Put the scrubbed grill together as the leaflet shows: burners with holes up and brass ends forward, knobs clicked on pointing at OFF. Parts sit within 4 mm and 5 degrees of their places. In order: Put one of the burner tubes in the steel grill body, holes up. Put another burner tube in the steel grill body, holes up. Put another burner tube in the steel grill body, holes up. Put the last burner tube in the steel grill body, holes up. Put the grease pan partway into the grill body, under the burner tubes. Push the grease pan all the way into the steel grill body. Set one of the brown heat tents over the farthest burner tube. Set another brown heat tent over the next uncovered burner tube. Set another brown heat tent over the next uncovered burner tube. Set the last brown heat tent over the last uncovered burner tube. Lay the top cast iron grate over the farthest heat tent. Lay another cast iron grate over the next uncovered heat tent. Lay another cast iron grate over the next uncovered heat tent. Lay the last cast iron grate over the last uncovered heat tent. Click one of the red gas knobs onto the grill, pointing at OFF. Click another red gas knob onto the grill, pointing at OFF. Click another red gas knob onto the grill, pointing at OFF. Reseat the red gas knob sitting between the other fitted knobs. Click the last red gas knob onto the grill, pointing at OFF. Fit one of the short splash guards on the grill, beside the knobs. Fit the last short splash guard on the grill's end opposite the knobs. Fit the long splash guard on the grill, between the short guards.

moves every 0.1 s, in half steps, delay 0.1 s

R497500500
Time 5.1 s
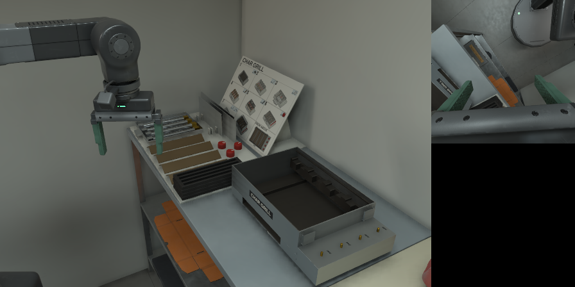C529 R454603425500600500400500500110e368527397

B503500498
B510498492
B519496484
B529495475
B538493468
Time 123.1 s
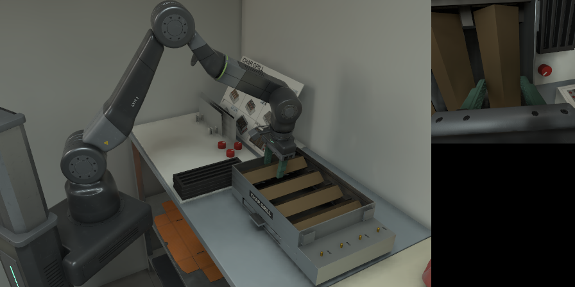C529 R542664501493599514456484588060e472550491

R497502501494500498500
R497500501495500497500
R497500498495500497500
R497500498495500497500
R498500499495500497500
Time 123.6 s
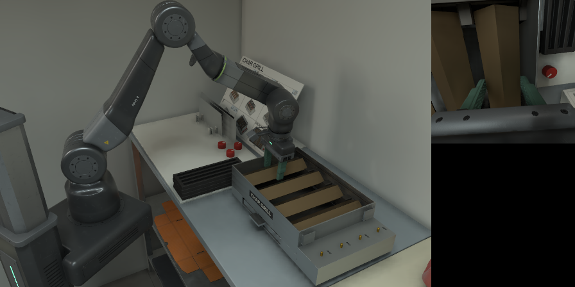C529 R542666501495599509455490589060e472550493

hold
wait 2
R499498497500500500510
R499498497500500500505
R498498496
hold
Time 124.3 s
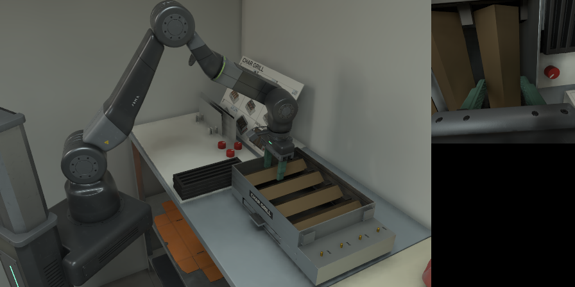C529 R542666501496600507455492589060e472550494

hold
R497498501
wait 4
R498472499504500500500
R498446499508500503500
R497430498
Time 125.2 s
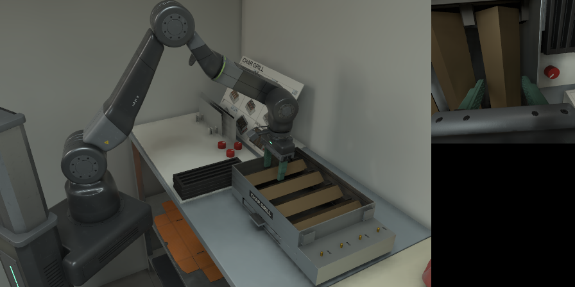C529 R543664500496600508455491589065e471549493

R487430499503500502524
R448452503500500500500
R408478508497500498500
R385492510494500498500
R381496508492500497500
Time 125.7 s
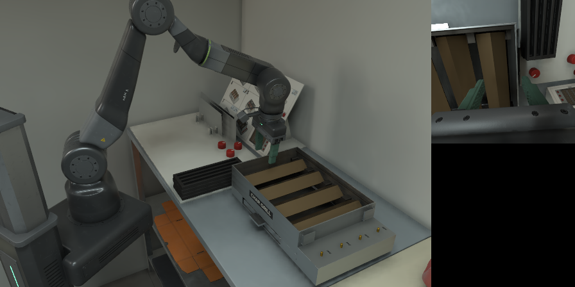C529 R532651501495599510455489589066e458540490

R381500508495500497500
R380500509495500497500
R383500509494500498500
R389500510494500498500
R403500507496500500500
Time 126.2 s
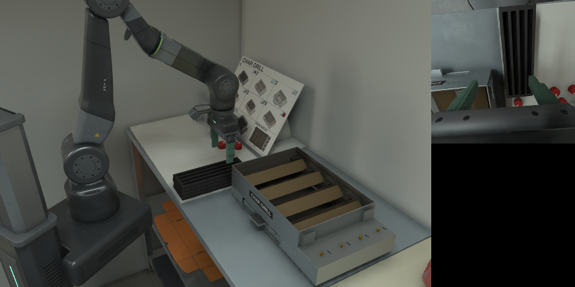C529 R499650503499600504455496589089e432530488

R419502505496500500500
R446514503
R472524503
R489518502
R496506502500500500500
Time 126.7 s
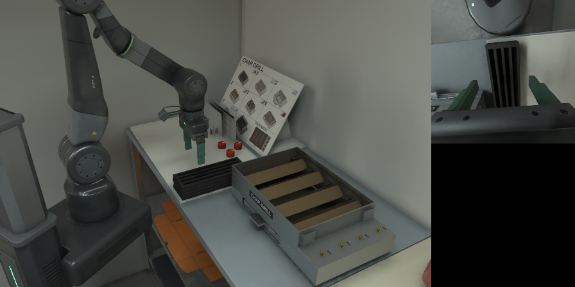C529 R481653505500600500455500589089e421528485

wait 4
R500500500
hold
R500500500
R500500500
hold
hold
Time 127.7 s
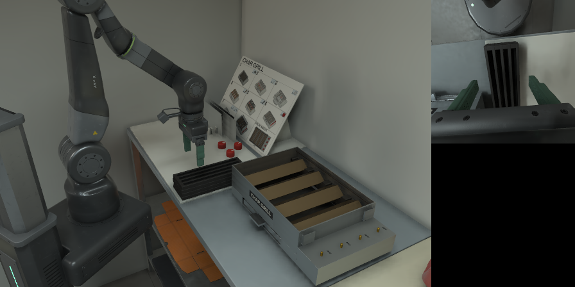C529 R481654505500600500455500589089e421528485

R520522510
R541546521
R553558529
R551558528
R536552518
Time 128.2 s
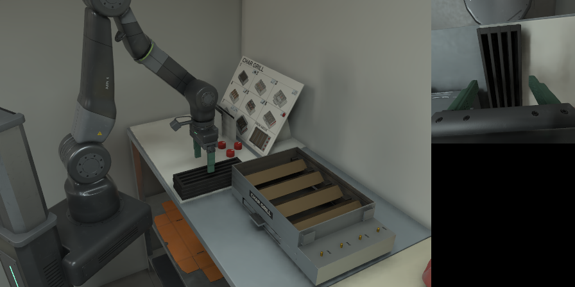C529 R490665510499600500455500589089e434531493

R520542510
R507522504
R500506500
hold
R498498499501500498460
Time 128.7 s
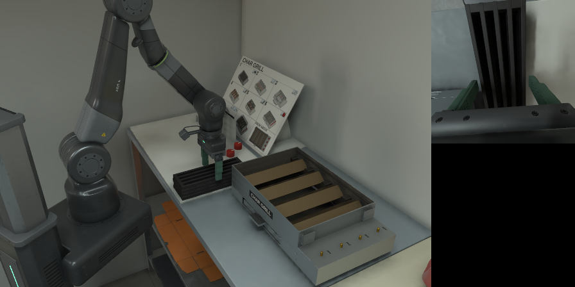C529 R494672512500600500455500589089e445536500

R498498499500500500460
R497498501500500500460
hold
R498500499500500500460
R498500499500502500490
R498500499500500500490
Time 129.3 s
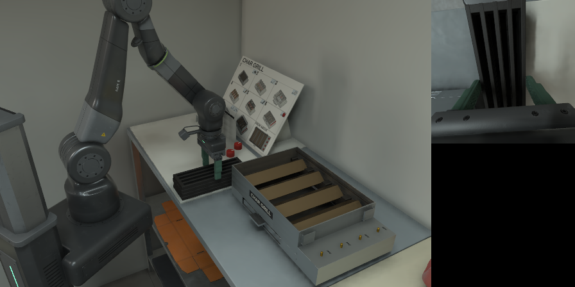C529 R494672512500600500455500589080e445536500

R498500499500500500490
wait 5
R498470499
R498440499
R501414498
R507402493
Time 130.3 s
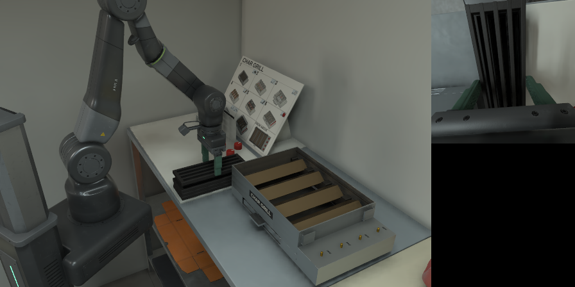C529 R494666512499600500455500589080e440534497

R528416475
R552444455501500498500
R570470442
R574486436
R575494434499500497500
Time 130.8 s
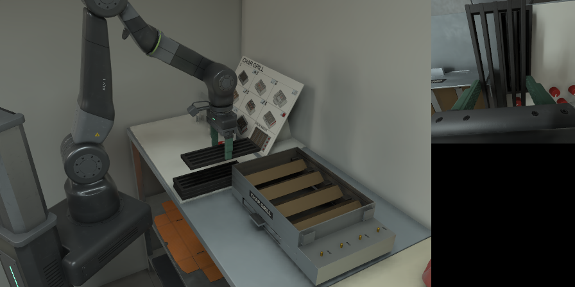C529 R504649503500600501455499589080e435531488

R577492435
R574492436
R574492436
R575492434499500497500
R575492434
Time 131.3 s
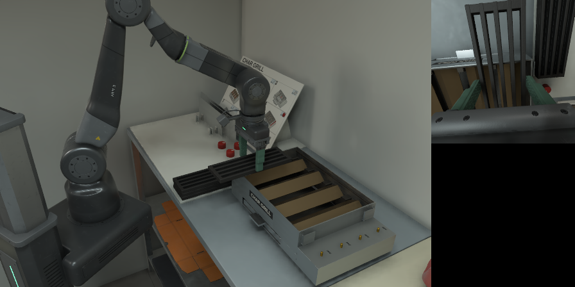C529 R526648485500600501455499589080e450536485

R574492436
R574492436501500498500
R574492436
R572492435499500497500
R572492435
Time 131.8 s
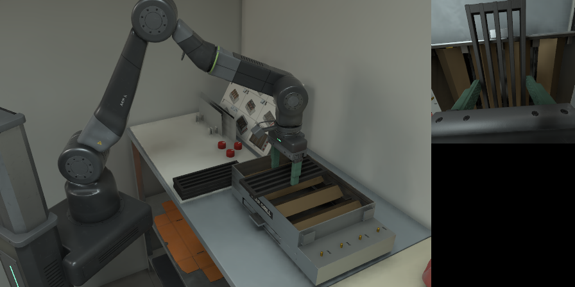C529 R547647467501600502455499589080e466544479

R571492436
R568494441
R559498448500500496500
R542506463
R524514477
